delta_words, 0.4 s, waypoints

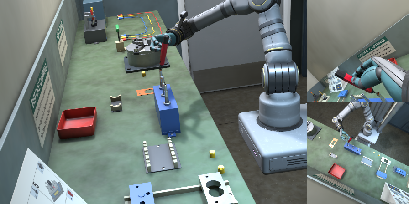R -17 440 1359, 11 4 -99, -99 -3 -12, 1, tips 14 34 103, 18 45 104, 3 51 105. Base. Camera 685, -5 42 90, 99 11 0

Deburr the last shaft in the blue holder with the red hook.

R right 3 down 3 away 11 tipaway 11 cw 9 tipleft 12 open 38t499479502i500520500m500514500 B500500500
